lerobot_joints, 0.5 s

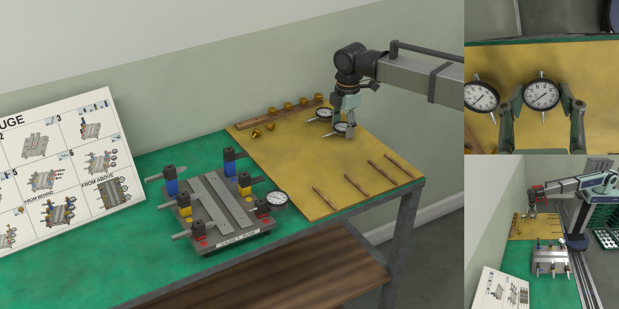R joints 75 84 132 132 0 -84 -75, 241 -693 25, 0 0 -100, 0 100 0, 54. Torso joints 702. Base. Camera 1103 341 926, -35 -72 -60, -89 45 -3
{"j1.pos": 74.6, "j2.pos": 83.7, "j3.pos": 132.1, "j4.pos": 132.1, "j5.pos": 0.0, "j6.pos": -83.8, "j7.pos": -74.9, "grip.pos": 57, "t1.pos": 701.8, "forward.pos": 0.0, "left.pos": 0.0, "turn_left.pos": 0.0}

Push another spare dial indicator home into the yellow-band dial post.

{"j1.pos": 73.0, "j2.pos": 87.8, "j3.pos": 128.6, "j4.pos": 128.6, "j5.pos": 0.0, "j6.pos": -87.9, "j7.pos": -73.2, "grip.pos": 46, "t1.pos": 701.8, "forward.pos": 0.1, "left.pos": 0.0, "turn_left.pos": 0.0}
